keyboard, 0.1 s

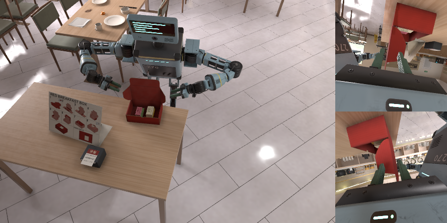R -366 1221 1291, 89 44 -15, 16 0 99, 37. L 33 1222 1233, -89 44 12, -14 -2 -99, 37. Base. Camera 1410, 0 76 66, 100 0 0

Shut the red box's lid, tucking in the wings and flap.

R> d8 s3 L> a10 w1 i1
